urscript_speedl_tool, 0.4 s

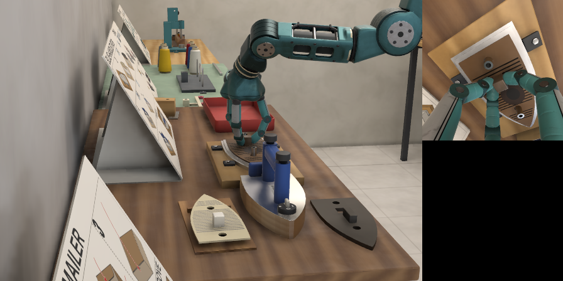R 70 400 1331, 0 100 0, 61 0 -80, 9, tips 0 -6 153, 23 13 151, -5 3 154. Base. Camera 452, 0 29 96, 100 0 0

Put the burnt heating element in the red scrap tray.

speedl(in_tool([0.002, 0.002, -0.008, 0.00, 0.00, 0.00]), a=5)
rq_move(227)
set_thumb([0.000, 0.000, 0.000])
set_index([0.000, 0.000, 0.000])
set_middle([0.000, 0.000, 0.000])
set_base([0.000, 0.000, 0.000])
